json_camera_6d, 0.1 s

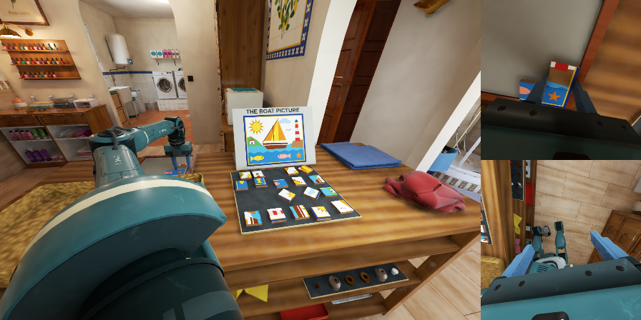R 392 82 -58, 0 87 50, 55 42 -73, 110. L -277 32 767, 0 87 50, 99 -5 9, 49. Base. Head 57 30. Camera 440, 0 -87 -50
{"right": {"position": [0.392, 0.082, -0.058], "rotation": [0.838, -0.273, 0.472, 0.545, 0.419, -0.726], "gripper": 0.110}, "left": {"position": [-0.277, 0.032, 0.767], "rotation": [-0.106, -0.495, 0.863, 0.994, -0.054, 0.092], "gripper": 0.049}, "base": [0.000, 0.000, 0.000], "head": [0.994, 0.523]}

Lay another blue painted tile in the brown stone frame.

{"right": {"position": [0.392, 0.082, -0.058], "rotation": [0.838, -0.273, 0.472, 0.545, 0.419, -0.726], "gripper": 0.110}, "left": {"position": [-0.276, 0.032, 0.767], "rotation": [-0.106, -0.495, 0.863, 0.994, -0.055, 0.091], "gripper": 0.064}, "base": [0.000, 0.000, 0.000], "head": [0.994, 0.523]}
